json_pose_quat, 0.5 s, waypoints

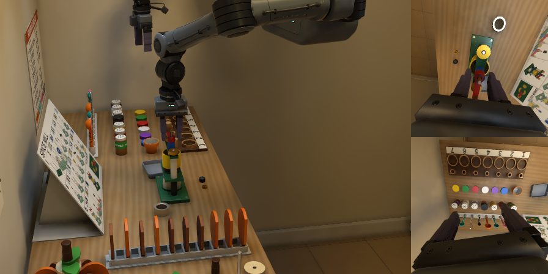R 361 -534 344, 0 0 -100, 0 100 0, 94. L 455 0 194, 0 0 -100, 97 -24 0, 38. Base. Camera 1014 1463 868, -38 -83 -40, -91 41 1
{"right": {"position": [0.361, -0.534, 0.344], "rotation": [0.000, 0.000, -1.000, 0.000], "gripper": 0.094}, "left": {"position": [0.455, 0.000, 0.194], "rotation": [0.000, 0.789, 0.614, 0.000], "gripper": 0.038}, "base": [0.000, 0.000, 0.000]}

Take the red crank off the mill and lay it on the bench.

{"left": {"position": [0.455, -0.001, 0.188], "rotation": [0.002, 0.789, 0.615, 0.001], "gripper": 0.000}}
